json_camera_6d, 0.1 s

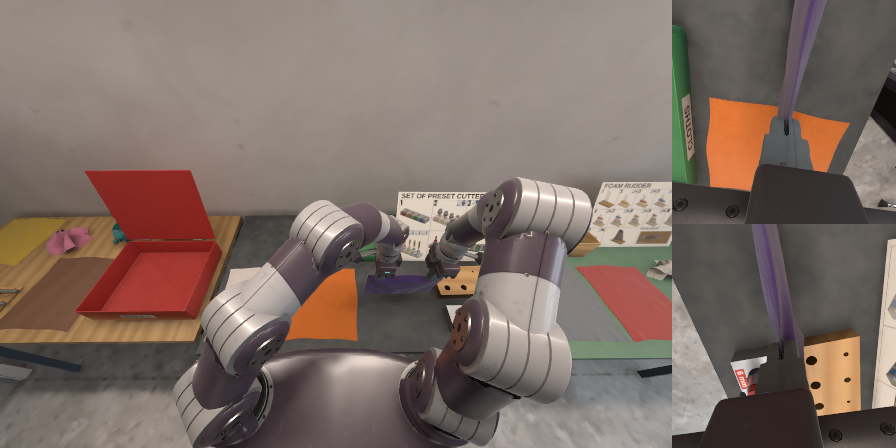R 313 169 723, 0 66 75, -1 -75 66, 2. L 142 167 726, 0 67 75, 0 75 -67, 2. Base. Head 0 48. Camera 838, 0 -67 -74
{"right": {"position": [0.313, 0.169, 0.723], "rotation": [-1.000, 0.008, -0.004, -0.008, -0.749, 0.662], "gripper": 0.002}, "left": {"position": [0.142, 0.167, 0.726], "rotation": [1.000, 0.002, -0.003, -0.003, 0.745, -0.667], "gripper": 0.002}, "base": [0.000, 0.000, 0.000], "head": [-0.001, 0.837]}

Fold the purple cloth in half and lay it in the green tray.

{"right": {"position": [0.313, 0.166, 0.720], "rotation": [-1.000, 0.007, -0.004, -0.008, -0.748, 0.664], "gripper": 0.001}, "left": {"position": [0.143, 0.164, 0.723], "rotation": [1.000, 0.002, -0.002, -0.003, 0.744, -0.668], "gripper": 0.000}, "base": [0.000, 0.000, 0.000], "head": [-0.001, 0.837]}
